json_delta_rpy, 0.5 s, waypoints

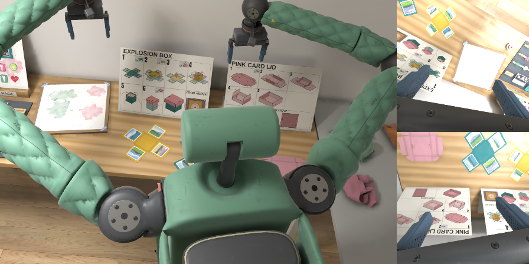R 663 -212 453, -1 -1 -100, 0 100 -1, 110. L 770 337 513, 0 0 -100, 0 100 0, 110. Base. Camera -405 198 1314, 64 -15 -75, -16 -98 6

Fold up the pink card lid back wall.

{"right": {"position": {"x": -4.3, "y": -4.2, "z": 2.2}, "rotation": {"roll": 0.2, "pitch": -0.2, "yaw": 0.0}}, "left": {"position": {"x": -4.6, "y": -4.7, "z": 4.1}, "rotation": {"roll": 0.2, "pitch": -0.2, "yaw": -0.1}}, "base": {"forward": -123.1, "left": -48.1, "turn_left": -7.2}}
